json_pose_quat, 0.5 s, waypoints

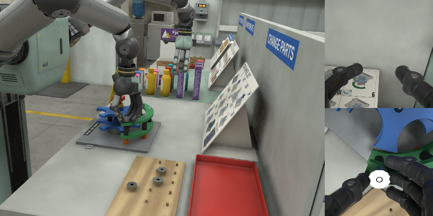R 447 -97 116, 0 0 -100, 66 75 0, 22, tips 0 -20 145, 23 16 146, 0 20 147, -23 15 146. L 589 326 215, 0 -1 -100, 0 100 -1, 41, tips 0 30 145, 23 -102 129, 0 -28 146, -23 -100 131. Base. Camera 704 -1021 495, -13 93 -34, 98 16 6
{"right": {"position": [0.447, -0.097, 0.116], "rotation": [0.001, -0.355, -0.935, -0.001], "gripper": 0.022, "thumb": [0.000, -0.020, 0.145], "index": [0.023, 0.016, 0.146], "middle": [0.000, 0.020, 0.147], "ring": [-0.023, 0.015, 0.146]}, "left": {"position": [0.589, 0.326, 0.215], "rotation": [0.000, 0.001, -1.000, 0.006], "gripper": 0.041, "thumb": [0.000, 0.030, 0.145], "index": [0.023, -0.102, 0.129], "middle": [0.000, -0.028, 0.146], "ring": [-0.023, -0.100, 0.131]}, "base": [0.000, 0.000, 0.000]}

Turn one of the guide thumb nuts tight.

{"right": {"position": [0.447, -0.096, 0.116], "rotation": [0.002, -0.539, -0.843, -0.003], "gripper": 0.025, "thumb": [0.000, -0.021, 0.145], "index": [0.023, 0.018, 0.146], "middle": [0.000, 0.021, 0.147], "ring": [-0.023, 0.016, 0.146]}, "left": {"rotation": [0.004, 0.000, -1.000, 0.001], "index": [0.023, -0.102, 0.130], "ring": [-0.023, -0.104, 0.128]}}
